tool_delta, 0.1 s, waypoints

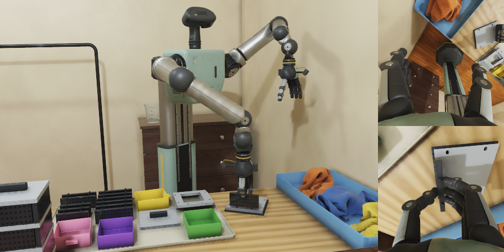R 210 523 1373, 2 100 6, 33 -6 94, 6, tips 0 -12 144, 23 12 146, 0 12 146, -23 12 146. L 476 162 1694, 0 100 0, -72 0 -69, 126, tips 0 76 145, 23 -74 147, 0 -74 147, -23 -74 147. Base. Camera 607, -1 17 99, 100 3 0

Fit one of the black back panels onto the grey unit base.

R500499510499501498494t500519491i500488495m500488495r500489495 L500500500500500500500 B500500500
